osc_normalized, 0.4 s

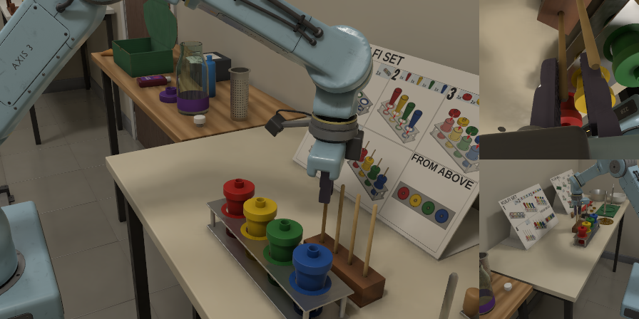R 574 -250 134, 0 0 -100, -71 -70 0, 16. Camera 155 -761 496, 42 80 -44, 89 -46 1

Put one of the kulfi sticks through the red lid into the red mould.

[0.000, 0.000, 0.000, -0.003, -0.007, -0.009, 0.83]
